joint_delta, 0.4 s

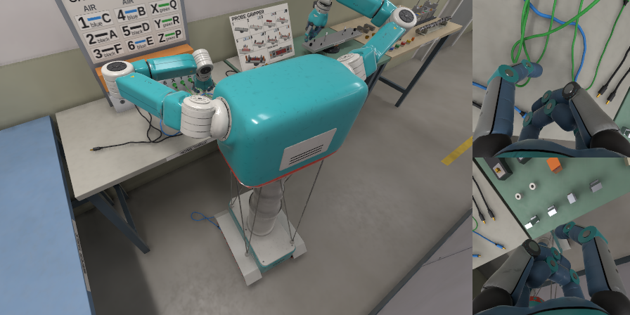R joints 62 95 -36 113 -74 95 19, 401 -405 1117, 19 7 -98, -92 -33 -20, 0, tips 0 18 95, 15 0 123, 0 -16 67, -15 0 123. L joints 80 51 -74 125 -119 80 81, 444 124 967, 45 -10 -89, 87 -19 46, 0, tips 0 -18 96, 23 0 123, 0 16 67, -23 0 123. Torso joints 443. Base. Camera -424 404 1597, 55 -29 -78, -45 -89 1

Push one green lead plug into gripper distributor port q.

R500500500501500500501500t500506489i500500500m500500508r500500500 L497508501532486527552500t500494489i500500500m500501509r500500500 B500500500
